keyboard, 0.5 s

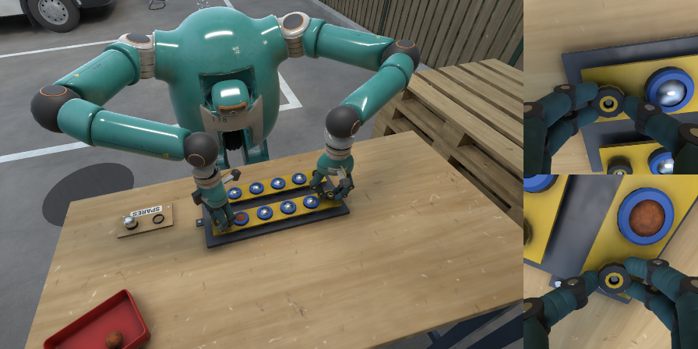R -144 590 443, -1 100 0, 68 0 -73, 19, tips 0 -17 144, 12 19 146, -12 19 146. L 157 588 517, 0 100 0, -100 0 -6, 20, tips 0 19 145, 12 -19 146, -12 -18 146. Base. Camera 1493, -4 70 71, 100 5 0

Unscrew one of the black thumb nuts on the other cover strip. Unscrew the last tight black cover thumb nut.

R> s3 q64 x15 thumb 0 -4 2 index 0 4 1 middle 0 3 1 L> d2 s2 q63 x15 thumb 0 4 1 index 0 -2 1 middle 0 -2 1
